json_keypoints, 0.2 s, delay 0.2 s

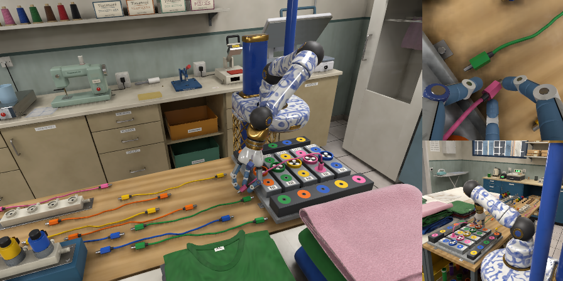R 527 -363 30, 12 -29 -95, -86 -51 5, 32, tips 0 -24 146, 21 12 147, -21 12 147. Base. Camera 1179 -643 612, -85 22 -48, 29 96 -7
{"arm": {"points": [513.5, -328.1, 143.8, 549.6, -349.7, 28.5, 505.0, -376.0, 31.1], "thumb": [0.0, -24.1, 146.4], "index": [20.9, 11.9, 146.6], "middle": [-20.6, 11.7, 146.8]}, "base": [0.0, 0.0, 0.000]}

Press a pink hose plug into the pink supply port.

{"arm": {"points": [513.8, -328.6, 141.6, 547.4, -351.9, 26.5, 508.1, -375.0, 28.7], "thumb": [0.0, -21.5, 145.9], "index": [16.9, 9.9, 145.6], "middle": [-16.1, 9.7, 145.8]}, "base": [0.0, 0.1, 0.000]}
